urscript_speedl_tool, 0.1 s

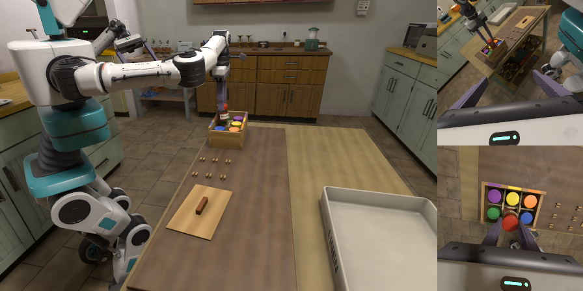R 7 336 966, 0 100 0, -21 0 -98, 44. L -373 206 1214, 55 65 -52, -80 22 -56, 128. Base. Camera 503, -1 48 88, 100 2 0

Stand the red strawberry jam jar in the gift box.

speedl(in_tool([-0.007, -0.002, 0.145, 0.00, 0.00, 0.00]), a=5) # right
rq_move(179) # right
speedl(in_tool([0.000, 0.000, 0.000, 0.00, 0.00, 0.00]), a=5) # left
rq_move(0) # left
set_base([0.000, 0.000, 0.00])
